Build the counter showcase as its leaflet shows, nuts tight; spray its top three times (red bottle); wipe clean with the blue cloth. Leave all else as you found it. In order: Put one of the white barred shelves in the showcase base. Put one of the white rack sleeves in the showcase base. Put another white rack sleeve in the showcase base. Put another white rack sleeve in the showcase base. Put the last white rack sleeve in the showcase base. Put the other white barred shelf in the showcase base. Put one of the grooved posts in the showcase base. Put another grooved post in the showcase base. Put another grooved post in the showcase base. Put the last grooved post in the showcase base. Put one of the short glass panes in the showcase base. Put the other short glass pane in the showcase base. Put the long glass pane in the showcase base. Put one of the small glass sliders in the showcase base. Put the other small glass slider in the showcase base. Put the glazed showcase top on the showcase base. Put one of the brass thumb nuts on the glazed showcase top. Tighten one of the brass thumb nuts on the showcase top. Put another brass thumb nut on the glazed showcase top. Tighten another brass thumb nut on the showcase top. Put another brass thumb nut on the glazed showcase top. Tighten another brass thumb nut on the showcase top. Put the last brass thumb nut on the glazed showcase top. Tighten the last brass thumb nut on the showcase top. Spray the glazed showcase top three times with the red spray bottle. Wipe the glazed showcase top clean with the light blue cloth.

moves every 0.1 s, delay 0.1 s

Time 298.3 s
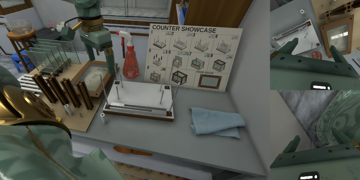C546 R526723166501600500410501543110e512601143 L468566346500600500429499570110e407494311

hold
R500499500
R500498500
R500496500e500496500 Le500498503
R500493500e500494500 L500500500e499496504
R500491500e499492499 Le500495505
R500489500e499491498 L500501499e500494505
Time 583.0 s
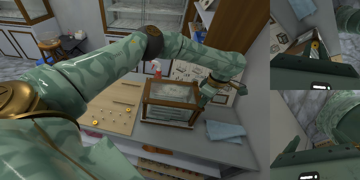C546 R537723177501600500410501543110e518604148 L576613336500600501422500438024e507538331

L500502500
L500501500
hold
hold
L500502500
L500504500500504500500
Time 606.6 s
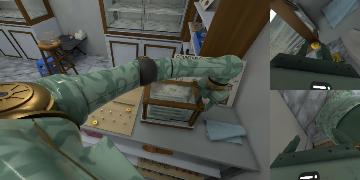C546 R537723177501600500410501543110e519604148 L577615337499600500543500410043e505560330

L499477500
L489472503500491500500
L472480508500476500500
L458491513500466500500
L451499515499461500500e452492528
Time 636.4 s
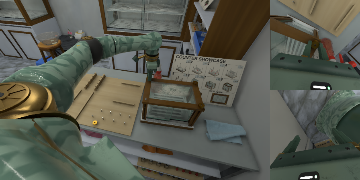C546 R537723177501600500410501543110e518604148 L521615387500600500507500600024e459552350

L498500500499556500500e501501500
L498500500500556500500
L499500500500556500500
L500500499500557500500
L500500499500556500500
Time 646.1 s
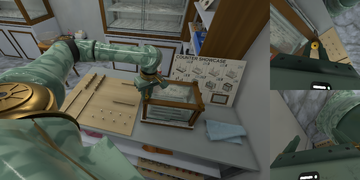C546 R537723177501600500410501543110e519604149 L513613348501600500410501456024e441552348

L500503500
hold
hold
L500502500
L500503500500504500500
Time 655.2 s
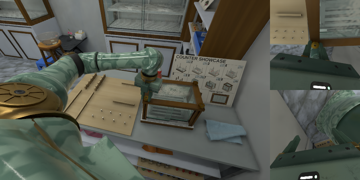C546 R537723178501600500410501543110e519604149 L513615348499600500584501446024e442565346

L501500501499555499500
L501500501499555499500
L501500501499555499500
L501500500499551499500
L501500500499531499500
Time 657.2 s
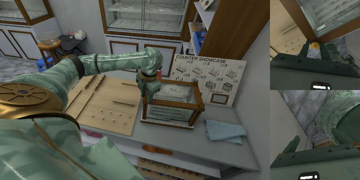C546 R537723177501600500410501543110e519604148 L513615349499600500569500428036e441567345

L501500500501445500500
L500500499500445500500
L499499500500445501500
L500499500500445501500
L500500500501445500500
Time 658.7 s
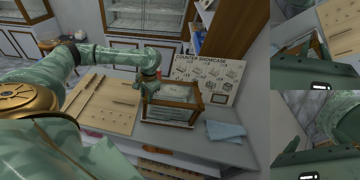C546 R537723177501600500410501543110e518604148 L513615349501600499429501570036e440555348

L500500500501445501500
L500500500501446500500
L500499500500446500500
L500499499500449500481
L500500500500468500500
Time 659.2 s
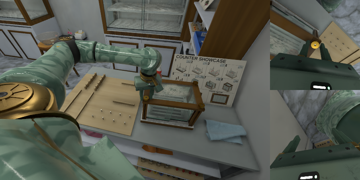C546 R537723177501600500410501543110e519604148 L513615349501600500404501473036e441552348

L500500500500489500500
hold
L500500500500504500500
L500500500500524500492
L501500500500545500500
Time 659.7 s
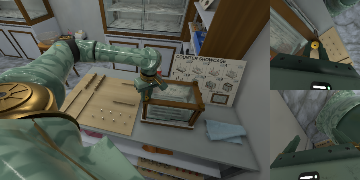C546 R537723177501600500410501543110e518604148 L513615349501600500404501470024e441552348

L500500500500553499500
L500500499499555499500
L500500499499555500500
L500500499499555500500
L499500499499555499500
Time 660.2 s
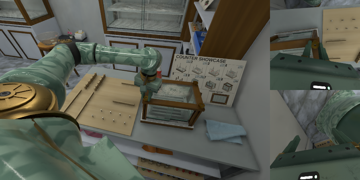C546 R537723177501600500410501543110e518604148 L513615348500600500426501568024e441555348

L499500500499555499500
L499500500499555500500
L499500500499555500500
L498500500499555500500
L498500500499555500500
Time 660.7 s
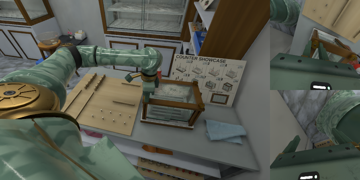C546 R537723177501600500410501543110e518604148 L513615348500600499513501599024e441557348

L498500501499555500500
L498500501499555500500e500511497
L499500501500555500500
L499500502500555500500
L499500502500555500500
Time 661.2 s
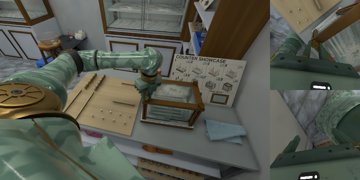C546 R537723178501600500410501543110e519604149 L513615348499600499593501538024e441562346

L499500502500554499500
L500500502499554499500
L500500502499555499500
L500500502500555499500
L501500502500555499500
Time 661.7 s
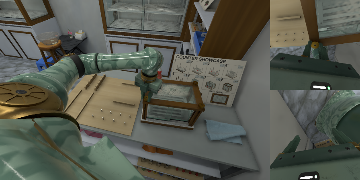C546 R537723178501600500410501543110e519604149 L513615348499600500579501438024e442566346

L501500501500555499500
L501500501499555498500
L501500501499555499500
L502500500499551499500
L502500500499532499500
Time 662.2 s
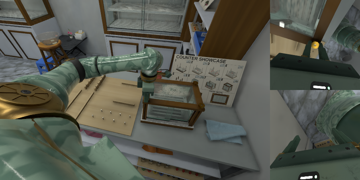C546 R537723177501600500410501543110e519604149 L513615349499600501486501401024e442569344

hold
hold
hold
L502500500500500500512
hold
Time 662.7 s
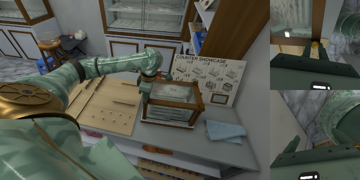C546 R537723177501600500410501543110e519604149 L513615349500600501467501405027e442571344

hold
hold
L499500499500487499500
L499500499500464500500e499498501
L500500500500450500500
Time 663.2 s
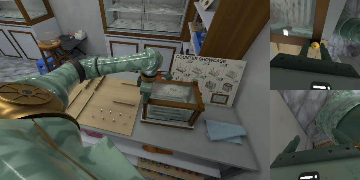C546 R537723177501600500410501543110e519604149 L513615349500600501483501402036e442570344

L500500500500446500500
L499500500500445501500
L499499500501445501500
L500499500501445501500
L500500500500445501500
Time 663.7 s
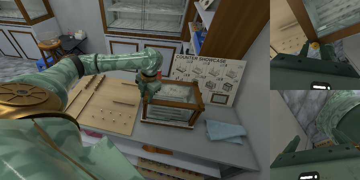C546 R537723177501600500410501543110e518604148 L513615349499600500576501435036e441566345

L500500500500445500500
L500499500501445500500
L500499500501445501500
L500500500500445501500
L500500500500445500500
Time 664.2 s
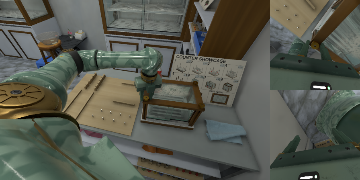C546 R537723177501600500410501543110e519604148 L513615349499600499594501535036e441562346

L500499499500445500500
L500499500500445501500
L500500500501446501500
L500500500501446500500
L500499500500445500500
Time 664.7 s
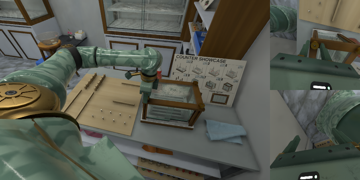C546 R537723177501600500410501543110e518604148 L513615349500600499506501600036e440558347

L500499500500445500500
L500499500500445501500
L500500499500445501500
L500500500500445500500
L500500500500445500500
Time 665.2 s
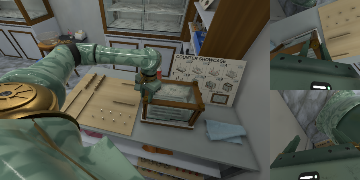C546 R537723177501600500410501543110e518604148 L513615348501600499422501562036e441555348

L500499500500445500500
L500499500501445501500
L500499500501446501500
L500500500500458500480
L500500500500480500500
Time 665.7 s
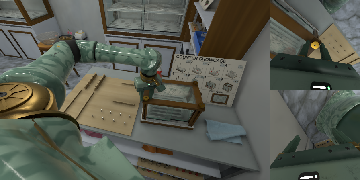C546 R537723177501600500410501543110e518604148 L513615349500600500406501465036e441552348

hold
hold
L500500500500513499500
L500500500500535499500
L500500499500550500500
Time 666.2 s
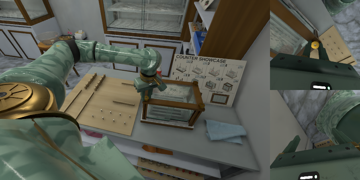C546 R537723177501600500410501543110e518604148 L513615349501600500402501480024e440552348

L500500499500554500500
L500500499499555499500
L500500499499555499500
L499500499499554499500
L499500499499554499500
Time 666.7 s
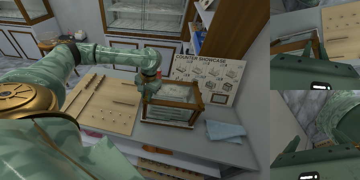C546 R537723177501600500410501543110e518604148 L513615349501600499433501574024e440555348

L498500499499555500500
L498500500499555500500
L498500500499555500500e500509498
L498500500499554500500
L498500501499554500500
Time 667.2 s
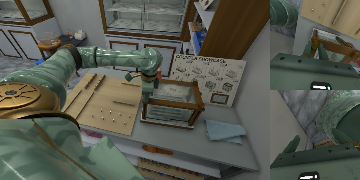C546 R537723177501600500410501543110e518604148 L513615348500600499531501595024e441559347

L498500501499555500500
L498500501499555500500
L498500502499555500500
L498500502500556500500
L499500501500556499500
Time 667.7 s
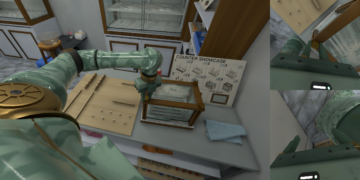C546 R537723177501600500410501543110e518604148 L513615349499600499595501531026e441562347

L500500499500556500500
L499500499500556500500
L499500500500556500500
L500500501500556500500
L500500500499544500500
